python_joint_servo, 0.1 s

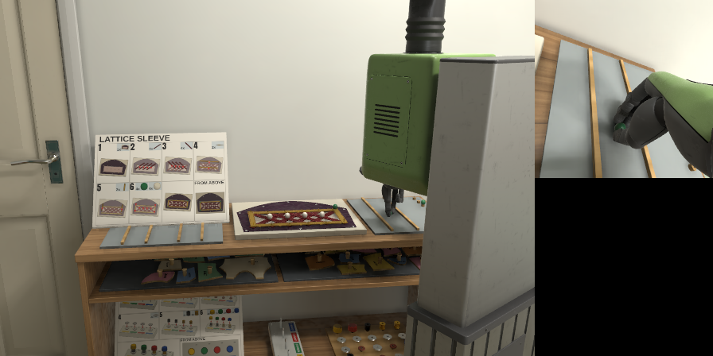R joints 1 36 104 -87 66, 453 -437 24, 2 -4 -100, 49 -87 4, 9, tips 14 33 125, 24 56 126, 7 57 126, -10 41 62. Torso joints 750. Base. Camera -500 738 548, 78 -56 -27, -58 -81 0
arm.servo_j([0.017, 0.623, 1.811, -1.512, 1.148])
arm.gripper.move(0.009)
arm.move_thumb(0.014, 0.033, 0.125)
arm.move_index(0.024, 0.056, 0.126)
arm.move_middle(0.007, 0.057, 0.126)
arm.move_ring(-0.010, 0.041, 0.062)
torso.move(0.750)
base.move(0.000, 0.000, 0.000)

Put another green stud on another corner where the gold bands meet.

arm.servo_j([0.017, 0.632, 1.825, -1.530, 1.152])
arm.gripper.move(0.000)
arm.move_thumb(0.015, 0.040, 0.123)
arm.move_index(0.023, 0.054, 0.125)
arm.move_middle(0.007, 0.053, 0.124)
